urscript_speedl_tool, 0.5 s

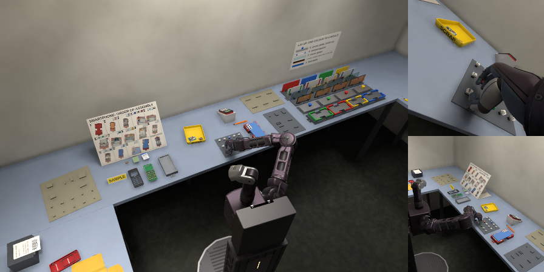R 163 1430 1268, -9 99 9, -32 -12 94, 12, tips 14 22 91, 14 57 92, 6 36 62, -8 34 55, -18 33 50. Base. Camera 2276, 1 72 70, 100 -1 0

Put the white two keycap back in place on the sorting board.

speedl(in_tool([-0.021, -0.001, -0.004, 0.16, -0.10, 0.28]), a=5)
rq_move(218)
set_thumb([0.000, 0.000, 0.000])
set_index([0.000, 0.000, 0.000])
set_middle([0.000, 0.000, 0.000])
set_ring([0.000, 0.000, 0.000])
set_little([0.000, 0.000, 0.000])
set_base([0.000, 0.000, 0.000])
